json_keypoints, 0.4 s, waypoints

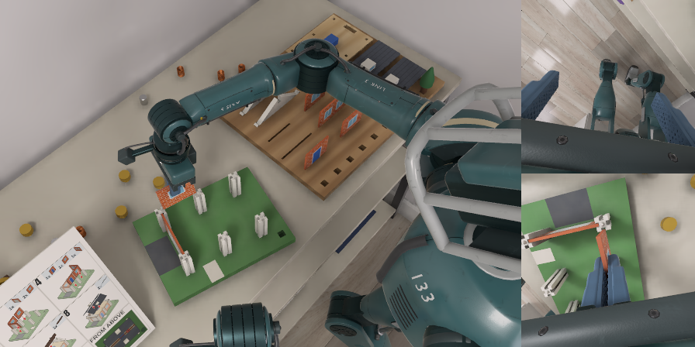R 576 -163 157, 8 8 -99, 65 -76 0, 3. L 349 187 261, 0 0 -100, 0 -100 0, 110. Base. Camera 295 368 1114, 10 -53 -84, -98 -18 0
{"right": {"points": [565.5, -172.1, 276.4, 568.1, -154.0, 157.3, 583.2, -171.6, 157.2]}, "left": {"points": [349.2, 187.4, 381.1, 349.2, 122.4, 261.1, 349.2, 252.4, 261.1]}, "base": [0.0, 0.0, 0.000]}

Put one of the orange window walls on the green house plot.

{"right": {"points": [566.6, -170.7, 270.9, 570.3, -153.8, 151.8, 583.3, -169.1, 151.7]}, "left": {"points": [349.8, 187.2, 381.3, 349.8, 122.2, 261.3, 349.8, 252.2, 261.3]}, "base": [0.1, 0.0, 0.000]}
